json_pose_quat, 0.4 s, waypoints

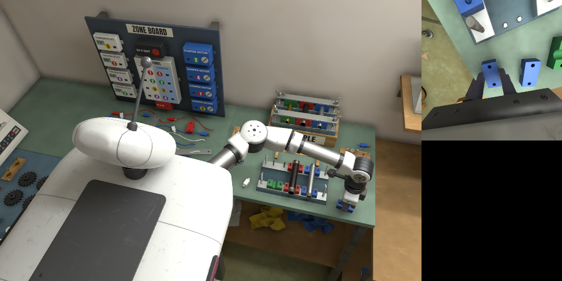R 538 -539 875, 0 0 -100, 99 -15 0, 33. Base. Camera -185 -329 2034, 60 24 -76, 29 -95 -8
{"arm": {"position": [0.538, -0.539, 0.875], "rotation": [0.001, -0.757, -0.653, -0.001], "gripper": 0.033}, "base": [0.000, 0.000, 0.000]}

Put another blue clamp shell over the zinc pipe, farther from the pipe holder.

{"arm": {"position": [0.537, -0.538, 0.883], "gripper": 0.000}}
